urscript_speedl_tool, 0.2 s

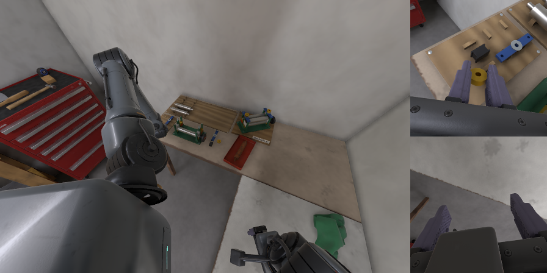R 154 512 -28, 0 100 0, 15 0 -99, 94. L -308 708 628, -27 64 72, 94 1 35, 25. Base. Head 82 52. Camera 755, 0 79 61, 100 0 0

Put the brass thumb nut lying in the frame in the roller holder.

speedl(in_tool([0.000, 0.000, 0.000, 0.00, 0.00, 0.00]), a=5) # right
rq_move(0) # right
speedl(in_tool([-0.026, 0.000, 0.011, 0.00, 0.68, 0.00]), a=5) # left
rq_move(255) # left
set_base([0.000, 0.000, 0.00])
set_head([0.00, 0.00])
